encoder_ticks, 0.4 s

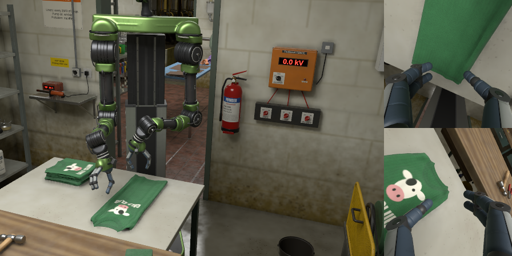R joints 6 -12 109 23 -83 29, 518 -222 929, 74 -8 -67, 46 -67 58, 59, tips 0 -39 145, 12 38 147, -12 38 147. L joints -49 -13 115 24 -79 132, 273 -45 920, 2 12 -99, -13 -98 -12, 60, tips 0 39 145, 12 -38 147, -12 -38 147. Torso joints 749. Base. Camera 2044 -66 1768, -93 15 -33, 15 99 4
2113,1917,3285,2315,1102,2375,59,0,-39,145,12,38,147,-12,38,147,1493,1902,3354,2323,1144,3545,60,0,39,145,12,-38,147,-12,-38,147,749,0,0,2048

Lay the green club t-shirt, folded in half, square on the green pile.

2118,1874,3311,2256,1122,2155,60,0,-39,145,12,38,147,-12,38,147,1530,1910,3353,2311,1157,3571,60,0,39,145,12,-38,147,-12,-38,147,749,0,0,2048
